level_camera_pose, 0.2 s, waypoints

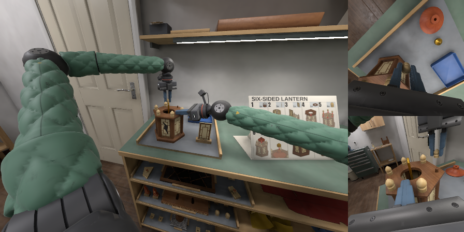R 21 244 552, -87 23 44, 45 0 89, 0. L -42 236 727, 0 100 -1, 91 0 41, 19. Base. Camera 420, 0 43 90, 100 0 0
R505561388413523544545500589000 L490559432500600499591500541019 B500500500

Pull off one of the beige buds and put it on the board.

R505563388414526543545500589000 L480579444500600500579500562000
